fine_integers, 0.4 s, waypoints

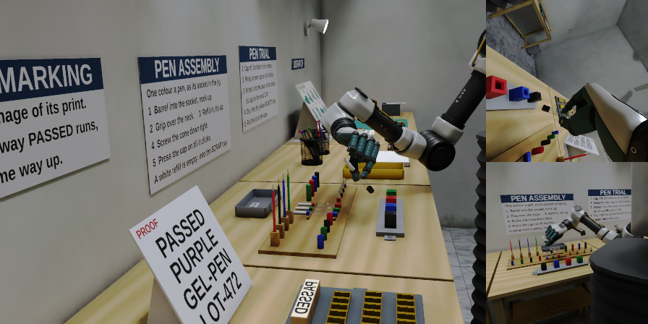R 507 -94 120, 45 53 -71, -34 84 42, 1, tips 16 35 124, 17 56 125, 7 45 62, -10 43 56, -22 42 51. Base. Camera 1095 922 394, -28 -94 -20, -95 30 -5
50725,-9354,11961,-2802,24698,6950,59,1596,3493,12419,1691,5579,12550,669,4524,6227,-1028,4257,5572,-2198,4192,5107,0,0,0

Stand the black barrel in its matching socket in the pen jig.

48459,-4714,11046,-6771,20206,7748,10,1714,4298,12200,1800,4716,12253,668,4523,6213,-1042,4284,5542,-2156,4190,5104,14,19,1
